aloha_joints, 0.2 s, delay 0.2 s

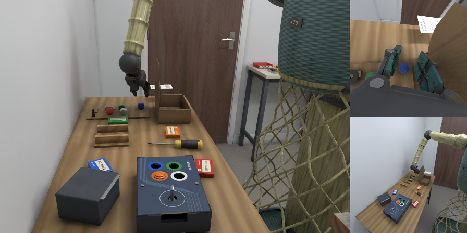R joints 111 34 16 102 -86 -72 -6, 591 -496 99, -34 -62 -71, -87 49 0, 44. Torso joints 816. Base. Camera 894 748 495, -33 -86 -38, -94 35 3
[1.931, 0.588, 0.283, 1.789, -1.501, -1.257, -0.101, 0.39, 0.816, 0.000, 0.000, 0.000]

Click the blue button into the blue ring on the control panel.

[1.898, 0.583, 0.292, 1.767, -1.508, -1.248, -0.097, 0.25, 0.816, 0.000, 0.000, 0.000]
